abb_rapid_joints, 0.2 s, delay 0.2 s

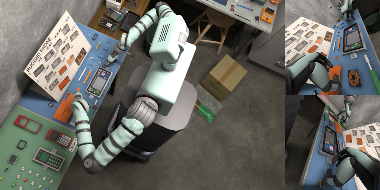R joints 32 58 -63 126 51 -54 31, 325 -120 827, 3 -1 -100, 50 87 1, 11, tips 15 23 90, 14 56 91, 5 37 62. L joints 24 65 -45 123 -141 55 173, 374 195 863, -1 0 -100, -65 76 0, 14, tips 14 -21 91, 14 -58 92, 5 -36 62. Torso joints 295. Base. Camera 80 625 2297, -1 -40 -92, -91 -38 17
T_ROB_R: MoveAbsJ [31.6,57.7,-63.5,125.8,50.7,-53.8,30.5], vmax, fine, tool0;
T_ROB_R: g_MoveTo 10.7;
T_ROB_R: Set_thumb [14.6,22.8,90.4];
T_ROB_R: Set_index [14.4,55.6,91.3];
T_ROB_R: Set_middle [5.4,36.5,62.1];
T_ROB_L: MoveAbsJ [24.1,64.8,-44.5,123.0,-141.3,55.4,172.8], vmax, fine, tool0;
T_ROB_L: g_MoveTo 13.8;
T_ROB_L: Set_thumb [14.4,-20.6,90.7];
T_ROB_L: Set_index [14.4,-57.8,91.9];
T_ROB_L: Set_middle [5.3,-36.3,62.2];
Set_torso [294.9];
Set_base [0.0,0.0,0.0];

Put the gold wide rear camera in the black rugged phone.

T_ROB_R: MoveAbsJ [47.9,65.9,-78.6,117.8,90.1,-38.1,-24.3], vmax, fine, tool0;
T_ROB_R: g_MoveTo 10.6;
T_ROB_R: Set_thumb [14.6,22.7,90.4];
T_ROB_R: Set_index [14.1,55.4,91.1];
T_ROB_R: Set_middle [5.3,36.7,61.6];
T_ROB_L: MoveAbsJ [24.1,64.8,-44.5,123.1,-141.4,55.5,172.8], vmax, fine, tool0;
T_ROB_L: g_MoveTo 13.7;
T_ROB_L: Set_thumb [14.5,-20.8,90.7];
T_ROB_L: Set_index [14.4,-57.9,91.9];
T_ROB_L: Set_middle [5.3,-36.5,61.7];
